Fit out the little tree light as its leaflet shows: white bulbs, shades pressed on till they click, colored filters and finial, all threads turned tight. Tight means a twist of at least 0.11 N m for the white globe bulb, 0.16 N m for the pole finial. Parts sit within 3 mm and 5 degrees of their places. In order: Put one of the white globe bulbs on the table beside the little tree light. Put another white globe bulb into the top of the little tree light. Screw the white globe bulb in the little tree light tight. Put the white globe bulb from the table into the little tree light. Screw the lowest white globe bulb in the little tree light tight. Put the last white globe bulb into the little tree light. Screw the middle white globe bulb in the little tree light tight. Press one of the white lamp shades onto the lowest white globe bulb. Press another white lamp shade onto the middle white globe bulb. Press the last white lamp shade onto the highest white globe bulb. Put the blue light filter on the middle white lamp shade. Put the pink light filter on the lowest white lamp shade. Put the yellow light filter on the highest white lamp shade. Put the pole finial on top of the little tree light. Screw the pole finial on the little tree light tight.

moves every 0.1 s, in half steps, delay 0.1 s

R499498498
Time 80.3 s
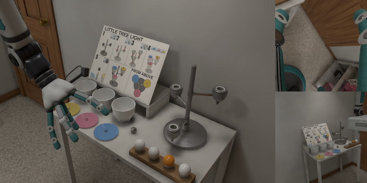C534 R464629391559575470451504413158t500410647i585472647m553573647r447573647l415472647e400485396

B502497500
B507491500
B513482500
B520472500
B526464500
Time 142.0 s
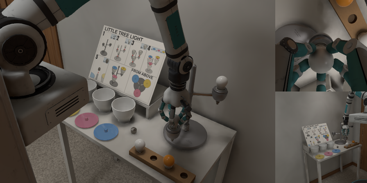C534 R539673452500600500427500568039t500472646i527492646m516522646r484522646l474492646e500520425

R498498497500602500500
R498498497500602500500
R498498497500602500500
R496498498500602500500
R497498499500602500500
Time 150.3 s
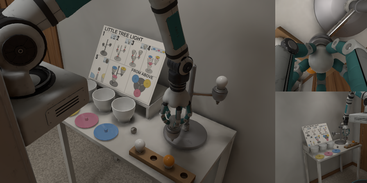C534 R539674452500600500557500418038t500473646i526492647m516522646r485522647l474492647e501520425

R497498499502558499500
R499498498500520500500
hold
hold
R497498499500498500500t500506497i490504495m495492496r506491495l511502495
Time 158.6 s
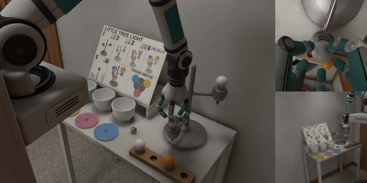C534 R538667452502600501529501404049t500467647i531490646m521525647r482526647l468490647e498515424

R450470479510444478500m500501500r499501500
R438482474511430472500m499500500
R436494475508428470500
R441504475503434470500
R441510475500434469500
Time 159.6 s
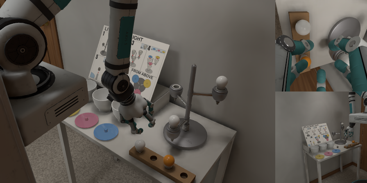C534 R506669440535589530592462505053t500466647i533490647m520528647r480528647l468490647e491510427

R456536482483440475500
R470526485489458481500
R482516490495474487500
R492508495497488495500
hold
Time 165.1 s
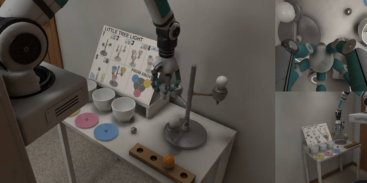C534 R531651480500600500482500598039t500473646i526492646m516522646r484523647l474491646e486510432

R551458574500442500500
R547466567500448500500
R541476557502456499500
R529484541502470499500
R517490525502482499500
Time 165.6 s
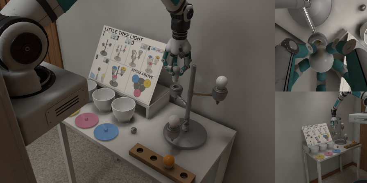C534 R544642499500600500438500578039t500473646i526492646m516522646r484523647l474491646e488518438

R506494510502490499500m494490496l511505495
hold
hold
R501498497
hold
hold
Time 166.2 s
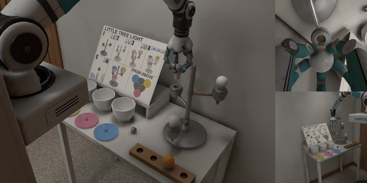C534 R546642501500600500433500574039t500473646i526492646m516522646r484523647l474491646e489521439

R499506498
R499514498
R501522497
R501530497
R501534497
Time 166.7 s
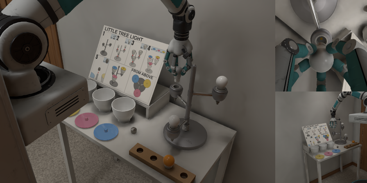C534 R546646501500600500433500574039t500473646i526492646m516522646r484523647l474491646e490523439

R501530497m494489495r507488495
R501522497
R498516497
R499512498
R499512498
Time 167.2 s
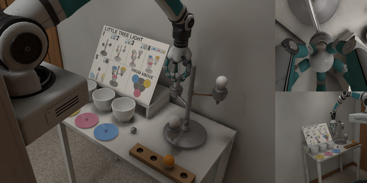C534 R546653501500600500433500574039t500473646i526492646m516522646r484523647l474491646e491528441

R499508498
R499502498500504500500
R501504497500520500500
R501504497500540500500
R499504498500568500500
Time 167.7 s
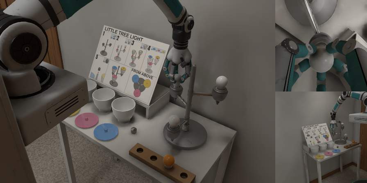C534 R546654501500600500441500581039t500473646i526491646m517522646r484523647l474492646e492529441

R499504498500590500500i488505495m492490495r506488494l511504495
R501504497500598500500
R501504497500600500500
R501504497500602500500
R501504497500602500500
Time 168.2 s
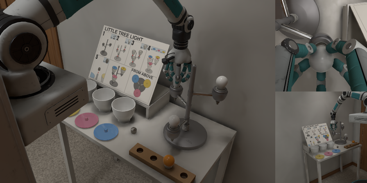C534 R546655501500600500523500597038t500473646i526491646m516522646r484522647l474491646e492529441

R501502497500600500500
R501502497502600499500
R501504497502602499500
R501504497500602500500
R501502497500600500500
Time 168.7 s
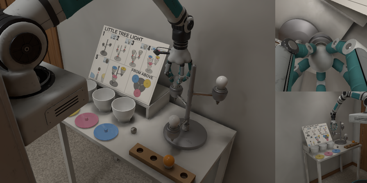C534 R546655501500600500593500537038t500473646i526491646m516522646r484522646l474491646e492529441

R501502497500600500500
R501504497500602500500
R501502497500602500500
R501502497500600500500
R501504497500600500500
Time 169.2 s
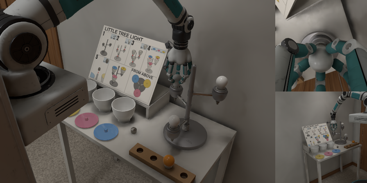C534 R546655501500600500584500445038t500473646i526491646m516522646r483522647l474491646e492530442

R500502496500600500500
R500502496500602500500
R501502497500602500500
R500502496500600500500
R500500496500600500500
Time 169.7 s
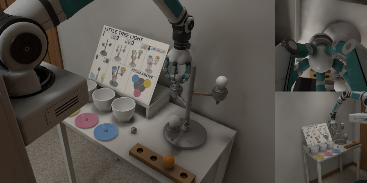C534 R546655501500600500504500400038t500473646i526492646m516522646r483522647l474491646e492530442

R501500497500594500500
R499500498500560500500
hold
hold
Rm494490495r508489494
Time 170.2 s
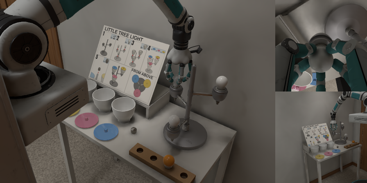C534 R546655501500600500451500413039t500473646i526492646m516522646r483522647l474491646e492530441

Rt500507497i491504496m496492496r506491495l509503496
R501500497500498500500t500502499i497501499m498497499r502497499l503501499
R501500497500496500500t500499500i501500500m500501500r499500500l499500500
R498500497500496500500
R498500497500494500500t500499500m501500500r500501500l499500500
R499500498500490500500t500499500i501500500m501500500r500501500l499500500
R499500498500478500500t500497500i503499500m502502500r498503500l497499500
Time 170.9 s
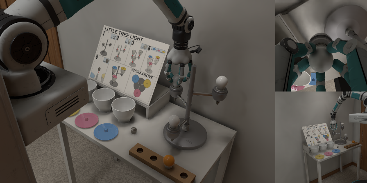C534 R546655501500600500454500411042t500472647i528491647m516524647r482523647l472490646e492530442

R501498497500446500500t500496500i504498500m503504500r498503500l496499500
R501498497500416500500
R499498498500402500500m502502500l499500500
R499498498500398500500t500499500
R501498497501398502500l500501500
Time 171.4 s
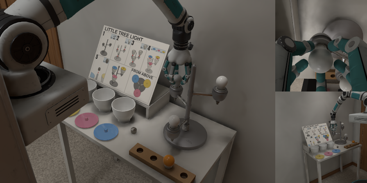C534 R546655501500600499501499400050t500468647i531490647m519527647r480526647l469489647e492530442

R501498497501400502500
R499498498500400500500l499500500
R499498498500400500500
R498498497500400500500
R500498496500398500500
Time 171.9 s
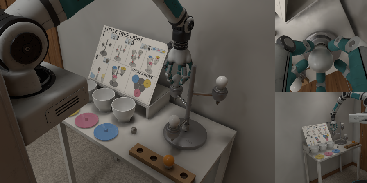C534 R546655501500600499588500453051t500467647i532490647m520527647r480527647l468490647e492530442

R501498497500398500500
R499498498501400502500
R499498498501400502500
R501498497500398500500
R501498497500398500500
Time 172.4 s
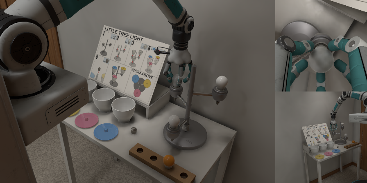C534 R546655501500600500588500547051t500467647i532490647m520527647r480527647l468490647e492530441

R499498498500400500500
R499498498500400500500
R499498498500400500500
R499498498500400500500
R499498498500398500500
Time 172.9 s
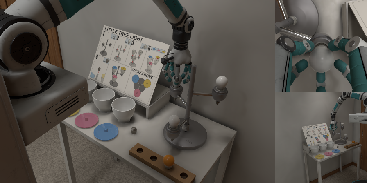C534 R546655501500600500511500599051t500467647i532490647m520527647r480527647l468490647e492530442

R499498498500398500500
R499498498500406500500
R501498497500442500500
hold
hold
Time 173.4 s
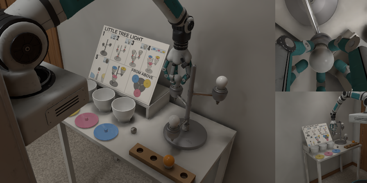C534 R546655501500600500436500576051t500467647i532490647m520527647r480527647l468490647e492530442

hold
Rt500504500i496501500m498497500r503497500l503501500
R499498498500504500500t500505500i495502500m497496500r504495500l505502500
R499498498500506500500t500505500i495502500m497496500
R498498497502506499500t500505500i495502500m497496500r504495500l505502500
